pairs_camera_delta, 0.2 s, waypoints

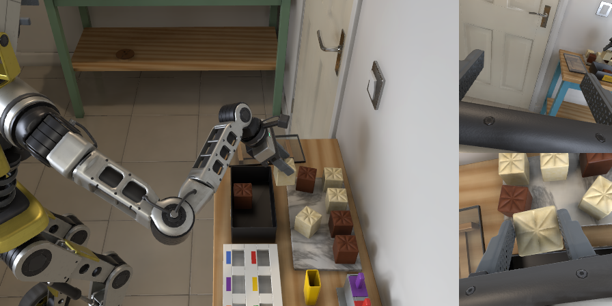R 145 25 1238, 63 52 57, 10 68 -73, 49. L -592 -421 1437, 99 0 11, 8 69 -72, 110. Base. Camera 1811, 0 -73 -68

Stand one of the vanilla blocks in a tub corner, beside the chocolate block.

R: position x=-45 y=-11 z=+14 rotation rx=+0.0 ry=+1.4 rz=+1.4 grip=-3 | L: position x=+0 y=+0 z=+0 | base forward=+0 left=+0 turn_left=+0.0
